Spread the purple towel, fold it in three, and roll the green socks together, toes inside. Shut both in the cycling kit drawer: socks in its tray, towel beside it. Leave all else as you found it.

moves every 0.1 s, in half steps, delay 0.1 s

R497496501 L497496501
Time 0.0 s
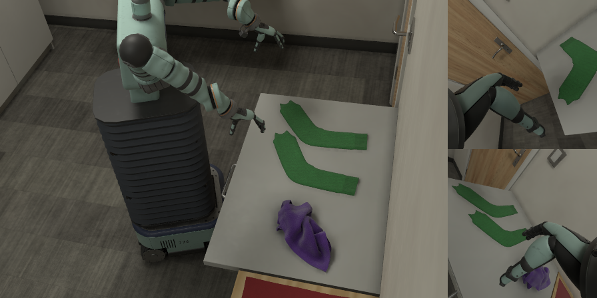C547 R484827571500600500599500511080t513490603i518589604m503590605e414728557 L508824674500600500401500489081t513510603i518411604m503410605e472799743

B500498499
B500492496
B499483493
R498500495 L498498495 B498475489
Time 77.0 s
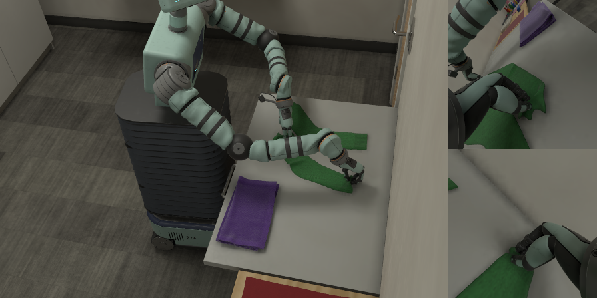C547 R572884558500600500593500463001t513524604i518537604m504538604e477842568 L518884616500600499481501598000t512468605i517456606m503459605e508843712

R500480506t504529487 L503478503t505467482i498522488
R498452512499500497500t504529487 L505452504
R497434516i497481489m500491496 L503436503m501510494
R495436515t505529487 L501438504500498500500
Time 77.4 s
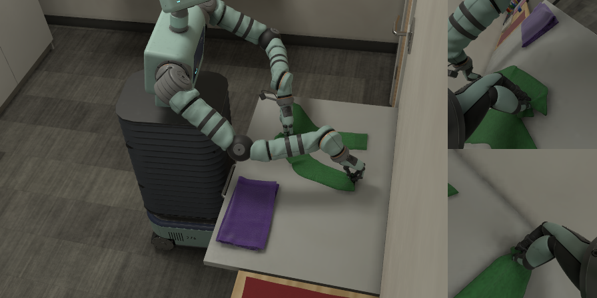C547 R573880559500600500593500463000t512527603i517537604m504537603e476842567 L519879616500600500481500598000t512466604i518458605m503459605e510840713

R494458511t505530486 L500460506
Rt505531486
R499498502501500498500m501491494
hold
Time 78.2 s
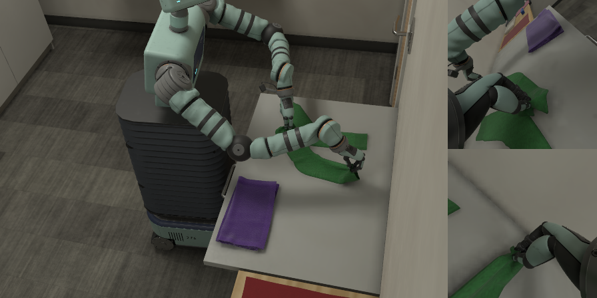C547 R572872561502600500593498463000t512528604i518537604m503536604e476841566 L520871617500600500480500598000t512466604i518458605m505459605e512836713

L497498501
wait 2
R503482522499498497500 L503484516
R507468547498496495500 L509470530500496500500
R508464570495492490500 L509466543500492500500
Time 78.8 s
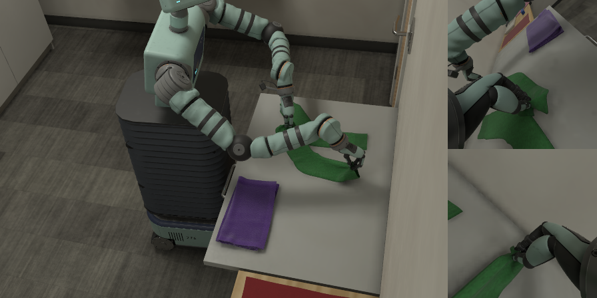C547 R573870564503600500593497464000t512528604i518537604m503536604e477841567 L520869619500600500479500598000t512466604i518458605m505459605e513835714

R509468585495490484500 L507468553500490500500
R506484593494488479500 L498482556500488500500
R502500598494486479500 L489500557500486500500
R501510596494486479500 L489512557500488500500
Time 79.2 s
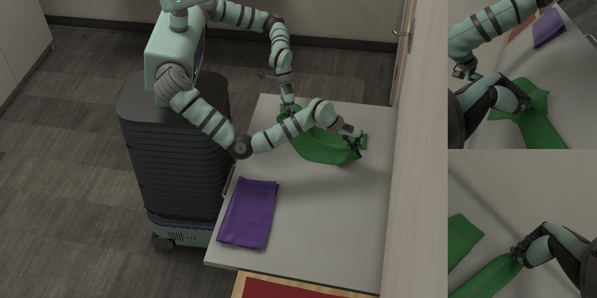C547 R576865582516599496595483473000t512528604i518537604m503536604e477845571 L521865630500600500471500596000t512466604i518458605m505459605e514832724

R506518587496488482500e497520527 L493518557500488500500
R515524573496490486500e507508528 L505524553
R524530561499494491500 L517530548502496501500m499510494
R528534548499498496500 L523534544
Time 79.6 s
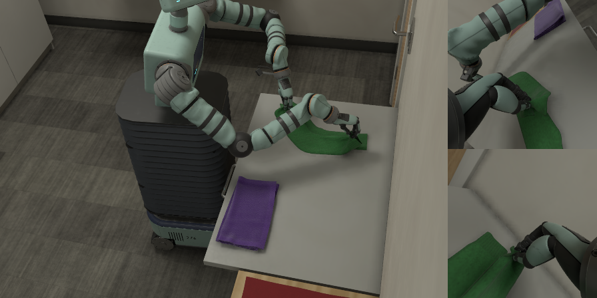C547 R579870600528596494594471481000t512528604i518537604m503536604e477850578 L521870642500600499464501593000t512466604i518458605m505459605e511836736

R531536540 L526536543
R530532531 L523532537
R524528527 L521530532
R520524522 L516526529
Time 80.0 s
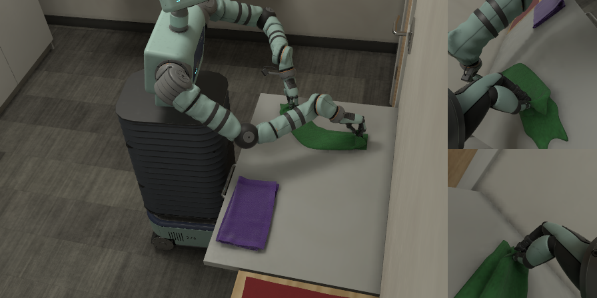C547 R586878609529595494594470482000t512528604i518537604m503536604e481848586 L527878651500600500464500593000t512466604i518458605m504459605e507838744

R518522517 L511522525
R509510510 L506512515501498498500
hold
hold
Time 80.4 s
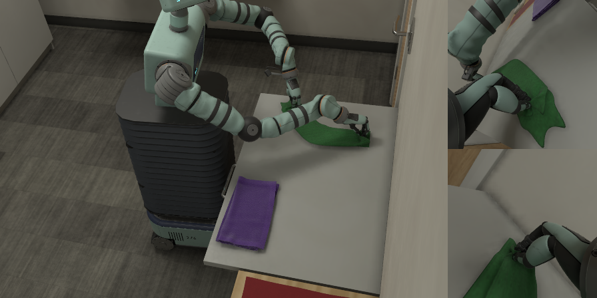C547 R590882612529595494594470482000t512528604i518537604m503536604e485846592 L529882655500600500463500593000t512466604i518458605m504459605e505839749

hold
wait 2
L499498497
R497498497
L499496497
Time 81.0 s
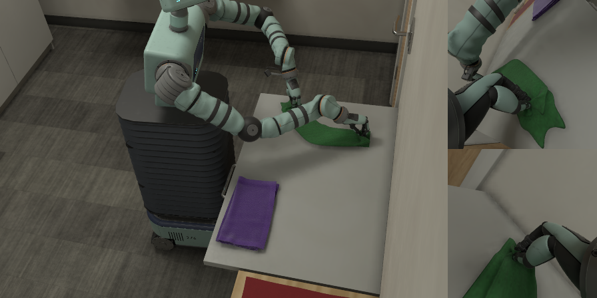C547 R589882612529595495594470482000t512528604i518537604m503536604e485846592 L529882655500600500463500593000t512466604i518458605m504459605e505840748

hold
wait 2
Rt504527488i497484491m501494496
Rt502514495i499498498m500505499
Rt501499500i500513502m500519503
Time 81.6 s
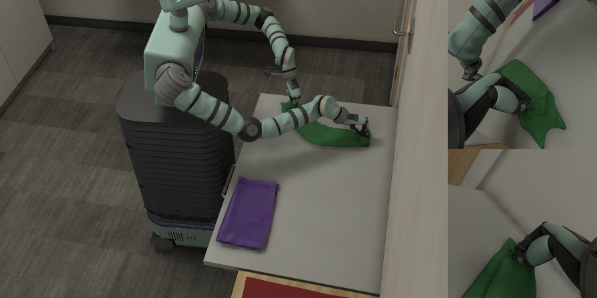C547 R589883611529595495594470482000t512528604i518537604m503536605e485846592 L530882655500600500463500593000t512466604i518458605m504459605e505839748

Rt501492501i500515501m500520501
Rt502490501i500519500m500515500
Rt501490501i500512500
Rt500491501i500506500
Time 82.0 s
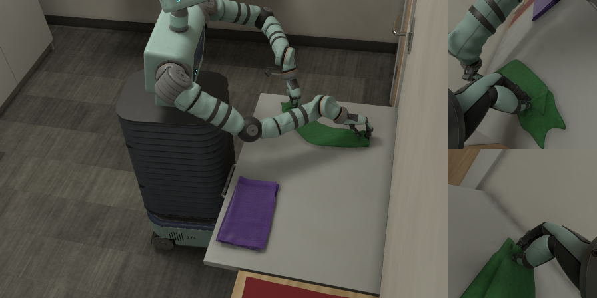C547 R589882611530595495594470482019t513525604i518555605m503557605e485846591 L530882655500600500463500593000t512466604i518458605m504459605e505839748

Rt500492501
R498484499 L500490494504500501500
R498460499t500494501 L504474482511500506500
R480442491500498500500t500498500 L510466472522500510500
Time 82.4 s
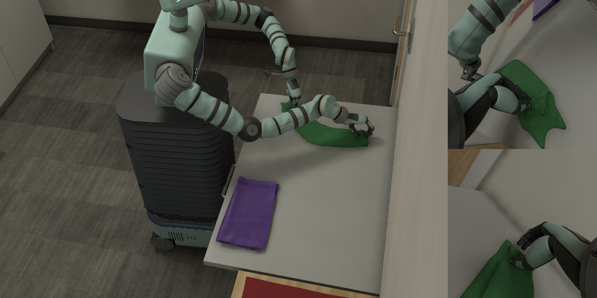C547 R589881611529595494594470482026t513519604i518558605m503558605e485846591 L530881654500600501463499593000t512466604i518458605m504459605e506839747

R449438476500496500500t500503500 L512470464532500513500
R428444465500494500500t500504500e456528436 L514478460537500515500
R417452459500492500500e449526434 L512484460540500514500
R413462458500492500500t500502500e443526438 L512496460540500514500
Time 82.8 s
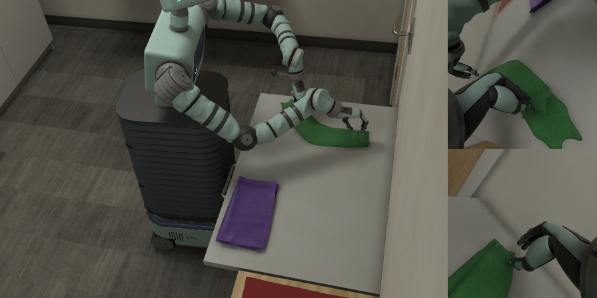C547 R580869607530595495594470484027t513519605i518558605m503558605e479850582 L532876648490597523464475590000t512466604i518458605m504459605e515828731

R409474458500492500500 L514514460543500517500
R416484463499492502500 L514524467539500515500
R431488468501494503500 L512520472532500511500
R452490479501496503500 L506512483523500508500t505472485i498519490m500508495
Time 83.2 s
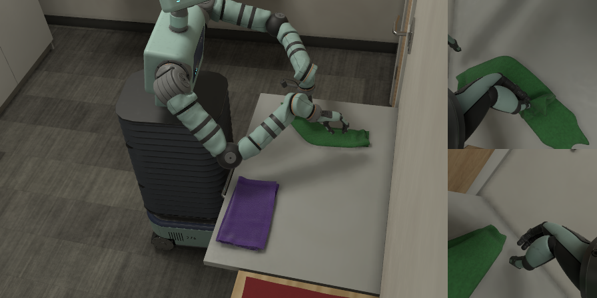C547 R560863597530595497595470491025t513521605i518558605m503558605e462856567 L536879639478581554470442576000t512465604i518458605m504459605e516821700

R477494492 L502504494t503486493i499508495m500501497
Lt501503499i500494499m500492499
Lt501509501i500491500m500489501
Lt501511501i500491500m500490501
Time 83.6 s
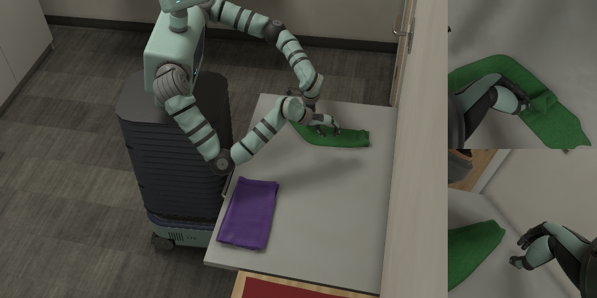C547 R556862595530595498595470492025t513521605i518558605m503558605e460857566 L536880638476576560472436571000t512465603i518455605m504456604e514820696

hold
Lt500503500i500498500m500498500
hold
R484494497500498500500 L500486494494500498500t500505500i500495500m500495500
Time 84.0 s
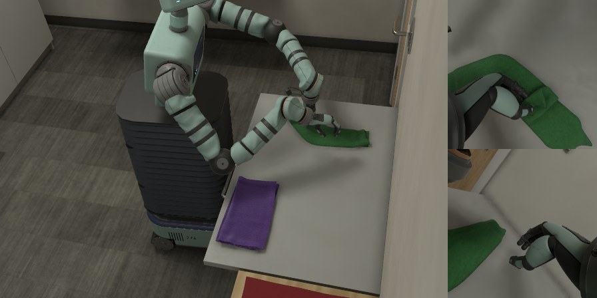C547 R556862595529596498595470492025t513521605i518558605m503558605e460857566 L536880638476577560472436571015t513475604i518447605m504446605e514820696

R461490485500496500500 L506466481483500494500t500507500i500493500m500494500
R439488473498494499500 L505450487468500487500t500506500
R428486469498494499500 L494444511454500480500
R424484468500494500500t500497500i500503500m500503500 L481448542448500480500
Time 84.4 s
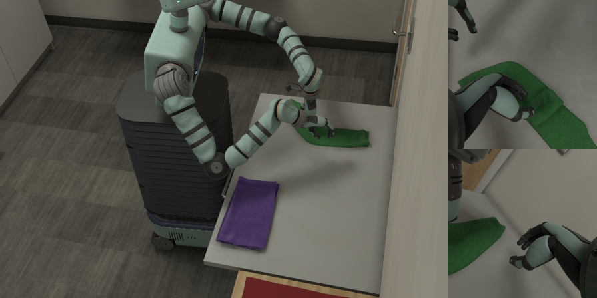C547 R548861591530595498595470494025t513521605i518558605m503558605e453857561 L538875634480585549469447579026t513480604i518441605m504441605e516819701

R422484467500492500500 L467462565448500480500e494542654
R426486468500492500500m500502500 L456484580455500483500
R434488471499494502500 L446506589468500489500
R445490475499496502500 L446518583479500493500
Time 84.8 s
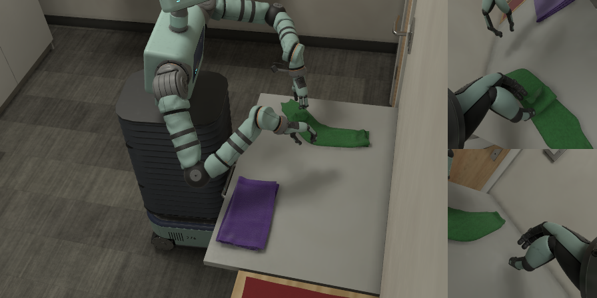C547 R530858583531595500595469500030t513518605i518561605m503561605e434854549 L530867648497599511463489592028t513481604i518440605m504440605e513828741

R457492479502496501500 L455518571485500495500
R471494486 L469512548488500498500
L486506523
hold
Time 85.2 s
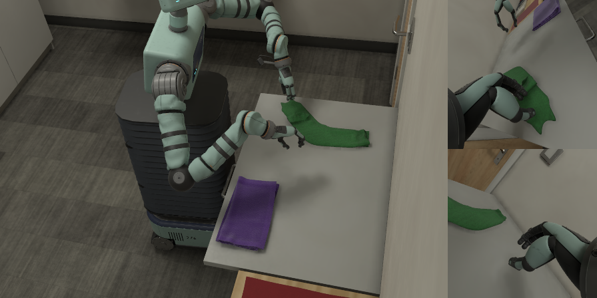C547 R522857579530595502595470502030t513518605i518561605m503561605e426852546 L522871660501600499463501593028t513481604i518440605m504440605e505832756

R500498500
L498498499
hold
L499506502
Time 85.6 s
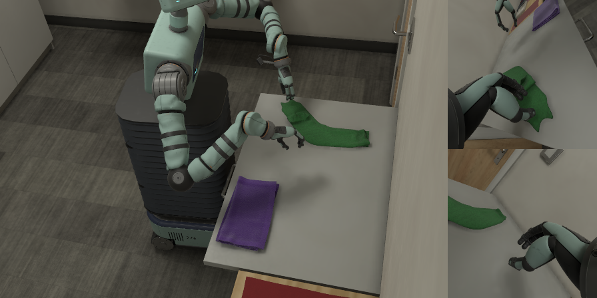C547 R522857579530595502595470502030t513518605i518561605m503561605e426852546 L522871660500600499463501593028t513481604i518440605m504440605e505832755

L506524502
L512540502
L515548501
L511544499
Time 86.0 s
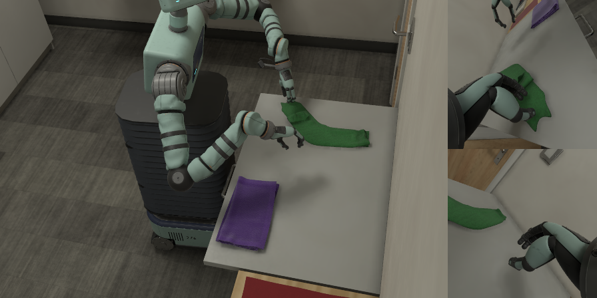C547 R522857579530595502595470502030t513518605i518561605m503561605e426852546 L524877661500600500463500593028t513481604i518440605m504440605e504835755

L505534498
L501520496501500498500t500495500i500505500m500505500
hold
Lm500504500
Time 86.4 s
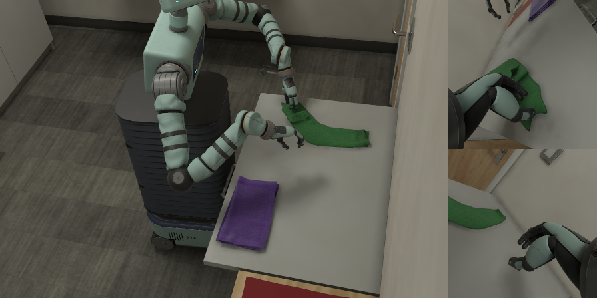C547 R522857579530595502595470502030t513518605i518561605m503561605e426852546 L526884660500600499463501593026t513480604i518442605m504442605e502839754

Lt500496500i500504500m500505500
L499504504i500504500
Lt500497500i500504500m500504500
Lt500496500i500504500m500504500
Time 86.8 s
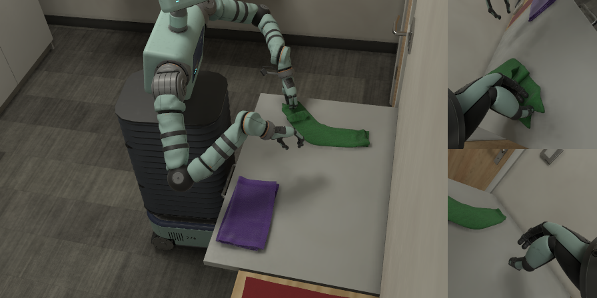C547 R522857579530595502595470502030t513518605i518561605m503561605e426852546 L526884659501600499463501593015t513475604i518447605m504448605e502840753

Li500504500m500504500
Lt500496500i500504500m500504500
Lt500496500i500504500m500504500
Lt500496500i500504500m500504500
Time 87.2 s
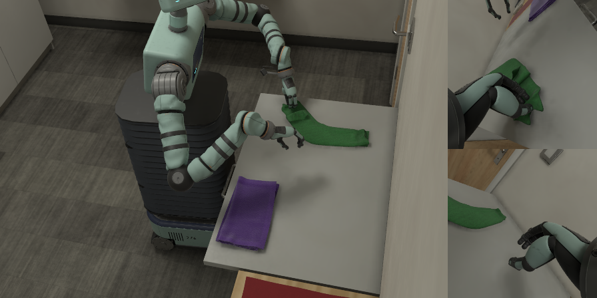C547 R522857579530595502595470502030t513518605i518561605m503561605e427852546 L526884659501600499463501593007t513472604i518452605m504453605e502840754

Lt500496500i500504500m500504500
Lt500495500i500504500m500504500
Lt500494500i500504500m500504500
Lt500498499i500505499m500505500
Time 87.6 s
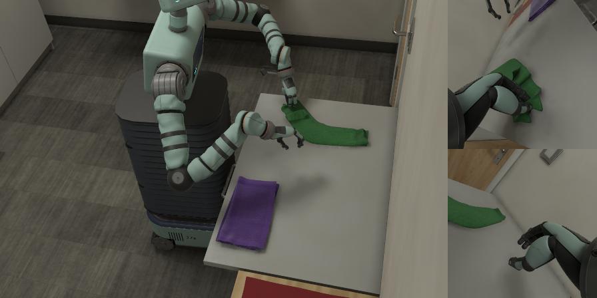C547 R522857579530595502595470502030t513518605i518561605m503561605e427852546 L526884659501600499463501593001t512469605i518455605m504457605e502839753

Li500506499m500501500
Lt501490497i499505498m500502498
Lt502477492i498511495m500505497
Lt504466485i498517491m501509495
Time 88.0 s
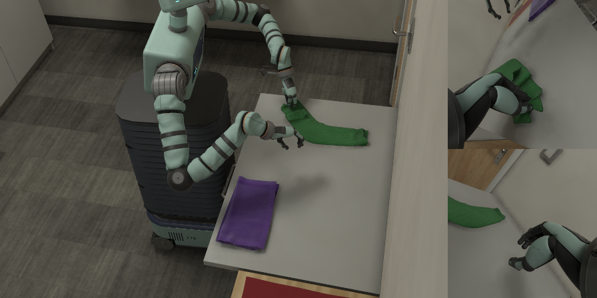C547 R522857579530595502595470502030t513518605i518561605m503561605e427852546 L526884659501600500463501593000t512471605i518458605m504458605e503839753

Lt505463481i498520489m501511494
L504492495504500501500i499521488
L508468477511500506500
L518450453526500511500
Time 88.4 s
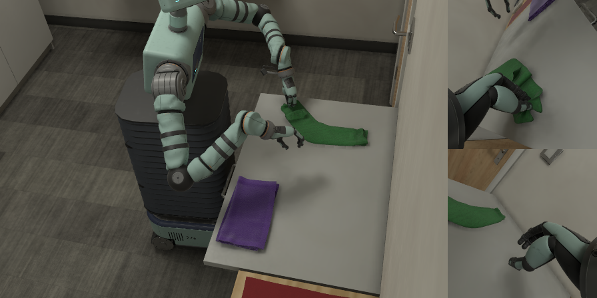C547 R522857579530595502595470502030t513518605i518561605m503561605e427852546 L526883659500600501463499593000t513468605i518457606m504459605e503839752

L525446433543500517500
L528462423552500520500
L528490425556500521500
L521512438552500520500
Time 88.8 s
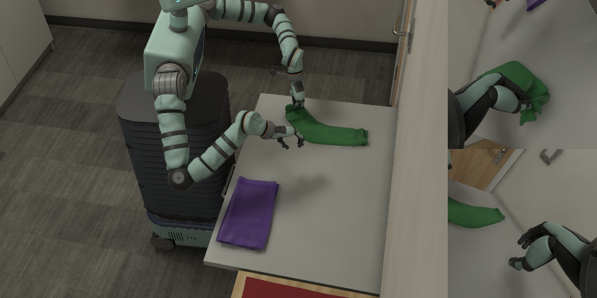C547 R522857579530595501595470502030t513518605i518561605m503561605e427852546 L532874645486593535466462586000t513467605i518456606m503460604e518821717

L516522453543500517500
L510520472528500510500t504469484i498520490m501507496
L503510491511500504500t502483492i499509495m501499498
Lt500500498i500496499m500491500
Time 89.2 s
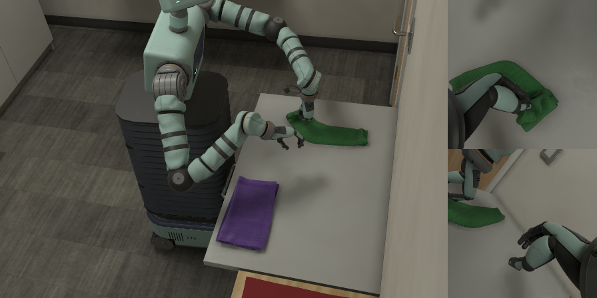C547 R522857579530595502595470502030t513518605i518561605m503561605e427852546 L535878636476577559472436572000t513467605i518456606m503460604e515819696

Lt500507500i500490501m500488501
Lt500509500i499491499m500489501
Li499494500m500494501
Lt500503500i500499499m500499500
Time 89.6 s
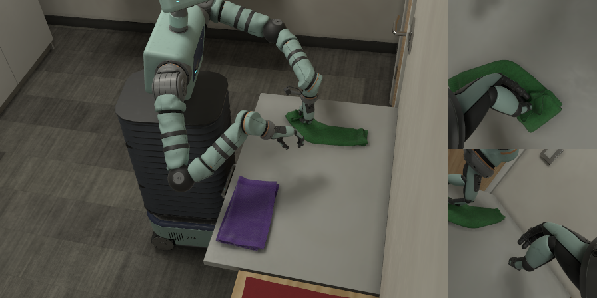C547 R522857579530595502595470502030t513518605i518561605m503561605e426852546 L535878636476577559472436571013t513473604i518447605m504447605e514819695

hold
L502486494495500496500t500505500i500495500m500495500
L507468479487500494500t500508500i500492500m500492500
L506456481474500489500t500507500
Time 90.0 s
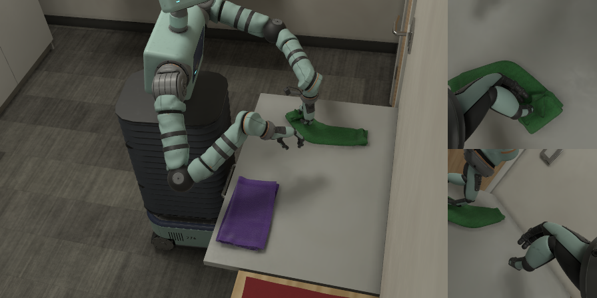C547 R522857579530595502595470502030t513518605i518561605m503561605e426852546 L536877634477579557471439573020t513477604i518444605m503444605e515818695

L500452500457500483500i500497500m500497500
L493452521448500480500
L487456532446500479500e505534620
L483462545448494478500e490546623
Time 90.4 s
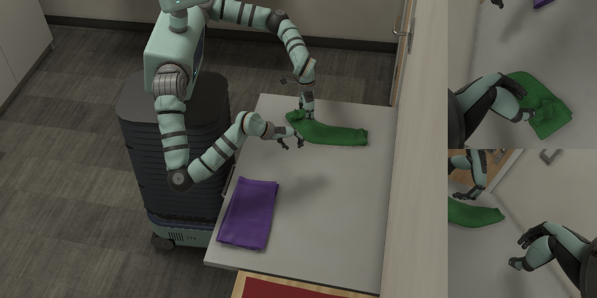C547 R522857579530595502595470502030t513518605i518561605m503561605e426852546 L536868633487593533465464587030t513482604i518440605m503439605e519818711

L475470561450486479500
L470478568456482481500
L472484564465482484500
L478490547478486490500
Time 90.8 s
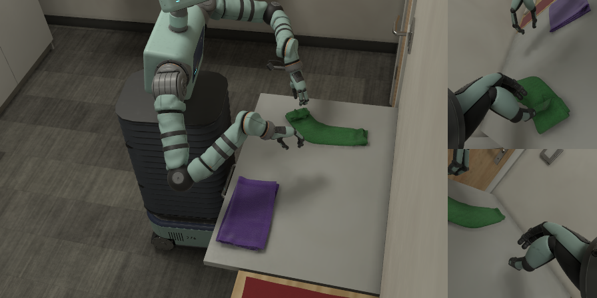C547 R522857579530595502595470502030t513518605i518561605m503561605e426852546 L532862644503600496455505589030t513482604i518440605m503439605e514828739

hold
L498500506
hold
hold
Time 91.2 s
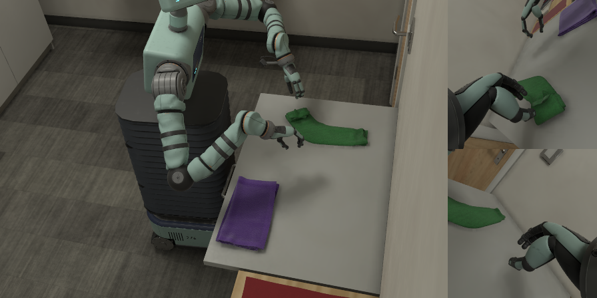C547 R522857579530595502595470502030t513518605i518561605m503561605e426852546 L530861649508599487450515585030t513482604i518440605m503439605e509832748

L497496501
B500500499
B500495492
B501487479
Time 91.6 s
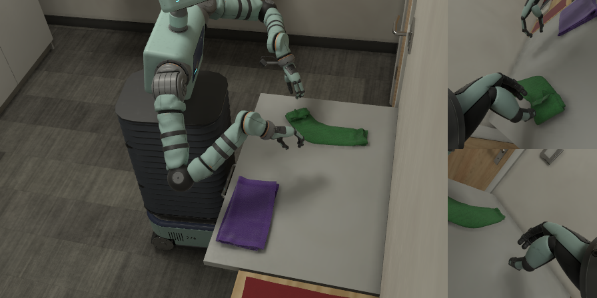C547 R522857579530595502595470502030t513518605i518561605m503561605e426852546 L530861649508599487450515585030t513482604i518440605m503439605e509832748

R498498495500500500500 B502479464
R497500490 B502472451
B502465441
B501461434
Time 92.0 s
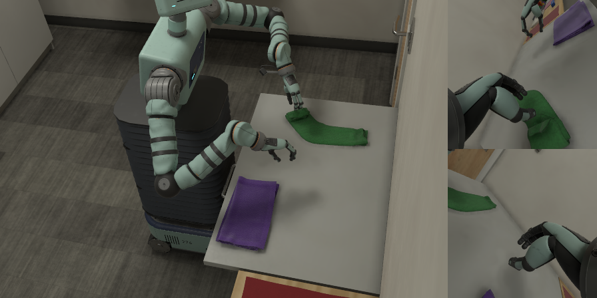C547 R512857560530595498595470492030t513518605i518561605m503561605e413852537 L527861629506599486459515590030t513482604i518440605m503439605e516832729

B501460430
B501460430
B502462434
B502466441
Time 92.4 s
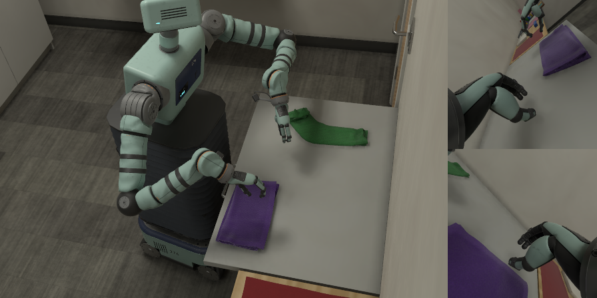C547 R480857521529595491591470470030t513518605i518561605m503561605e375852521 L510861584503599485482515597030t513482604i518440605m503439605e525831680

B501471451
B501479464
B501488478
hold
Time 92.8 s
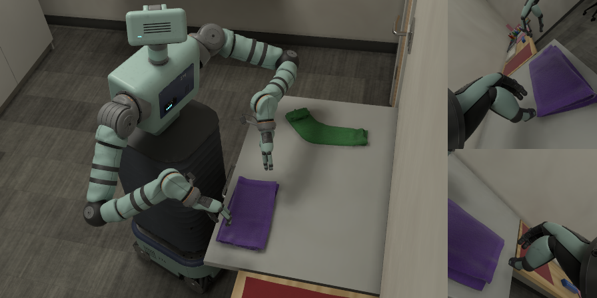C547 R459858502527595488586470459030t513518605i518561605m503561605e359852517 L497861561501599485494515599030t513482604i518440605m503439605e524831660

hold
hold
hold
hold
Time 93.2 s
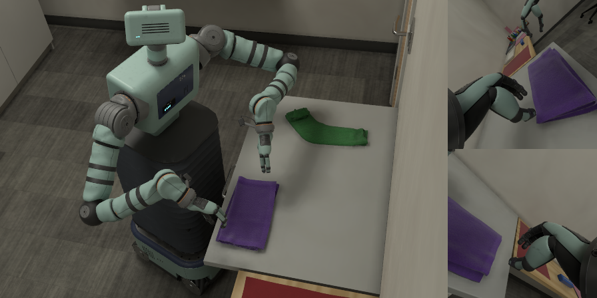C547 R457857502527595487586470458030t513518605i518561605m503561605e357852517 L497861560501599485495515599030t513482604i518440605m503439605e524832657

hold
hold
hold
L509500530498498499500
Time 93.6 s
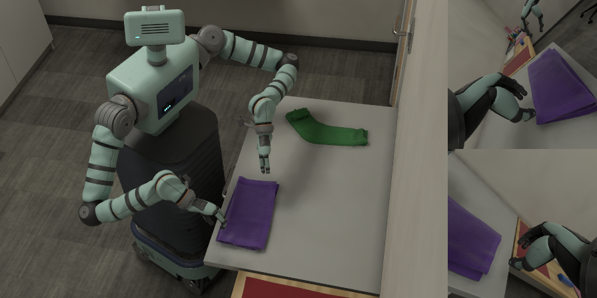C547 R457857501527595487586470458030t513518605i518561605m503561605e357852517 L496861560501599485495515599030t513482604i518440605m503439605e524832657

L520502560494494498500
L531504589492490499500
L538506610490488499500
L540508619489488496500
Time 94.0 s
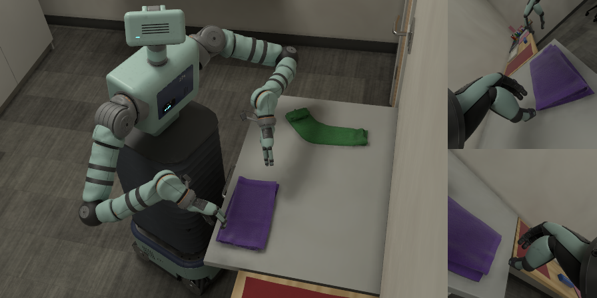C547 R457857501527595487586470458030t513518605i518561605m503561605e357852517 L501862571502598481491519598030t513482604i518440605m503439605e524831671

L542510620491488497500
L542510618490488499500
L542508618490486499500
L542508620491486497500
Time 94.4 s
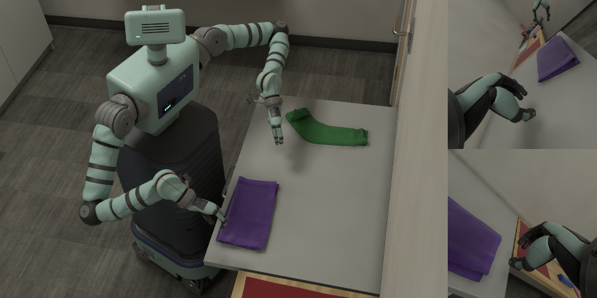C547 R457857502527595487586470458030t513518605i518561605m503561605e357852517 L511864600507596472481528594030t513482604i518440605m503439605e512817710

L542510618489488496500
Re504500499 L535508607491490497500e436418563
Re504500499 L531508595492490499500e438448551
L531510595492490499500
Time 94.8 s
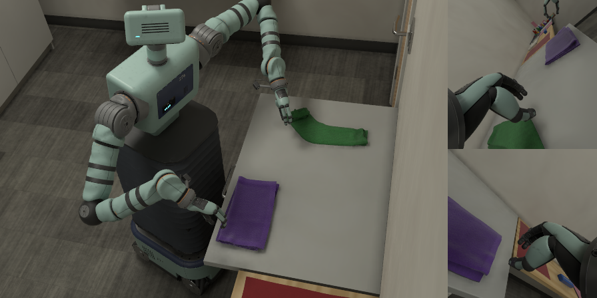C547 R457857502527595487586470458030t513518605i518561605m503561605e357852517 L520866624511593466474536590030t513482604i518440605m503439605e498800726

L539510608491488497500
L539506608491486495500
L532504591492488497500
L522504560496492499500
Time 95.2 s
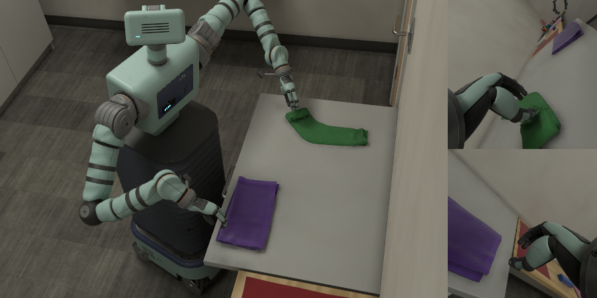C547 R457857502527595487586470458030t513518605i518561605m503561605e357852517 L527868646515591460468542585030t513482604i518440605m503439605e482800736

L510502527
L502498507
hold
hold
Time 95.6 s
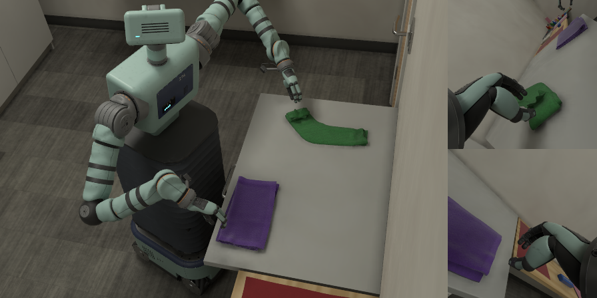C547 R457857502527595487586470458030t513518605i518561605m503561605e357852517 L530869651516590460466543584030t513482604i518440605m503439605e480800737

L501516498
L501534496498502499500
L504544495
L504548495500502500500
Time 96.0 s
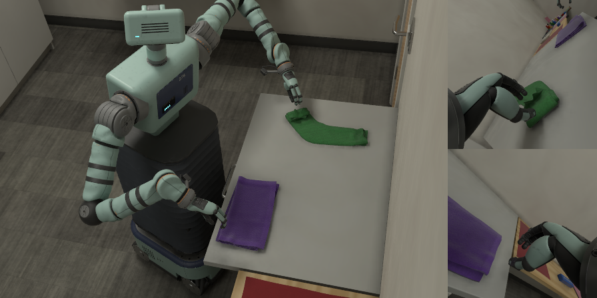C547 R457857502527595487586470458030t513518605i518561605m503561605e357852517 L530873651516590459467544583030t513482604i518440605m503439605e480804737

L502540494
L499526496t500497500i500502500m500503500
L499512497t500495500i500504500m500505500
Li500504500m500505500
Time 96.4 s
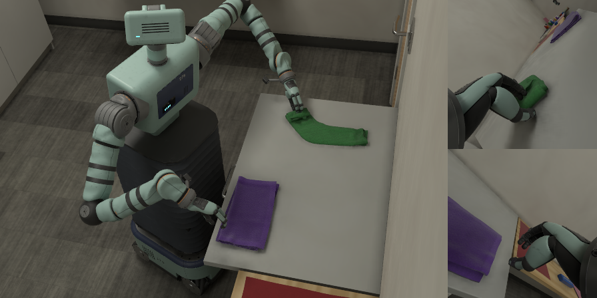C547 R457857502527595487586470458030t513518605i518561605m503561605e357852517 L531882650516590459468544584026t513479604i518441605m503441605e483812735

Lt500498500i500504500m500505500
Lt500498501i500504500m500505500
Li500504500m500505500
Lt500498501i500504500m500505500
